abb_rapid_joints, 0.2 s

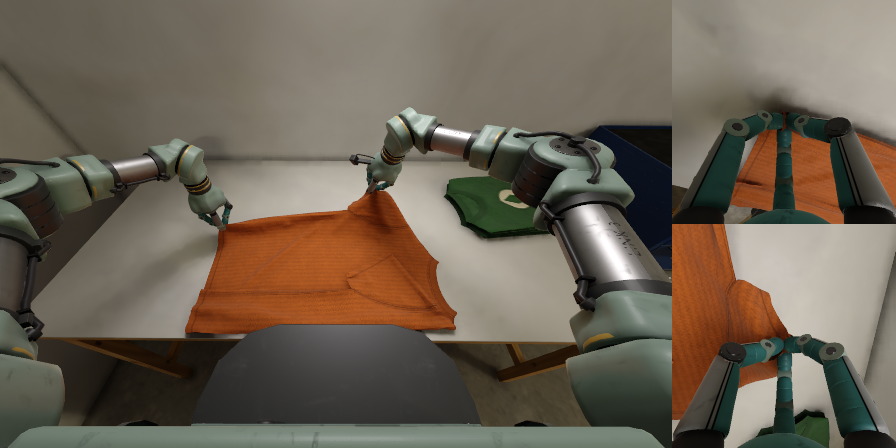R joints 91 23 -100 70 -114 73 -120, 680 -117 925, 31 16 -94, 82 -54 18, 2, tips 0 -9 144, 8 4 144, -8 5 144. L joints 91 44 -111 72 -108 83 -26, 584 360 854, 3 1 -100, 87 -50 2, 2, tips 0 10 143, 7 -3 143, -7 -4 143. Torso joints 358. Base. Head 0 48. Camera 107 1 1391, 67 0 -75, 0 -100 0
T_ROB_R: MoveAbsJ [91.4,23.3,-99.6,69.7,-113.6,73.4,-120.2], vmax, fine, tool0;
T_ROB_R: g_MoveTo 2.2;
T_ROB_R: Set_thumb [0.0,-8.9,143.9];
T_ROB_R: Set_index [8.0,3.7,143.8];
T_ROB_R: Set_middle [-7.9,5.5,144.1];
T_ROB_L: MoveAbsJ [91.4,44.2,-110.9,72.4,-107.8,82.6,-26.2], vmax, fine, tool0;
T_ROB_L: g_MoveTo 1.8;
T_ROB_L: Set_thumb [0.0,10.4,143.4];
T_ROB_L: Set_index [7.2,-3.0,143.1];
T_ROB_L: Set_middle [-7.4,-4.1,143.1];
Set_torso [358.4];
Set_base [0.0,0.0,0.0];
Set_head [0.0,47.9];

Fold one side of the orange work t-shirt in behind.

T_ROB_R: MoveAbsJ [94.2,25.8,-100.4,76.9,-114.7,76.1,-115.5], vmax, fine, tool0;
T_ROB_R: g_MoveTo 11.8;
T_ROB_R: Set_thumb [0.0,7.8,133.8];
T_ROB_R: Set_index [-14.7,-8.1,126.8];
T_ROB_R: Set_middle [15.1,-8.6,126.1];
T_ROB_L: MoveAbsJ [92.7,46.2,-111.0,76.5,-108.9,82.4,-23.9], vmax, fine, tool0;
T_ROB_L: g_MoveTo 9.4;
T_ROB_L: Set_thumb [0.0,-5.5,133.5];
T_ROB_L: Set_index [-14.6,7.7,127.1];
T_ROB_L: Set_middle [14.7,8.8,126.1];
Set_base [0.0,-0.2,0.0];
